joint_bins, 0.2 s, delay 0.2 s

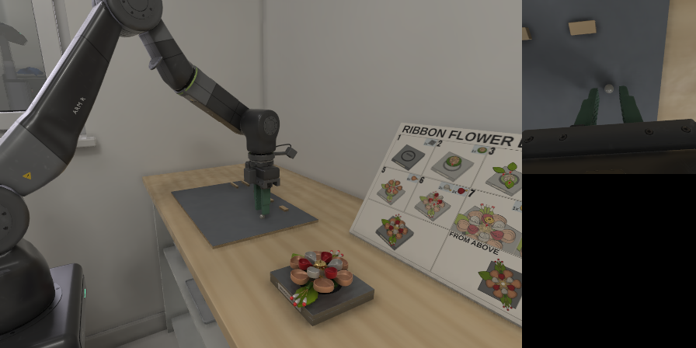R joints -14 45 78 0 57 15, 606 74 40, 0 0 -100, 0 -100 0, 28. Torso joints 384. Base. Camera 247 -601 346, 45 85 -27, 88 -47 -1

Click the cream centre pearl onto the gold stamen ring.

128 129 128 128 126 128 64 128 128 128 128
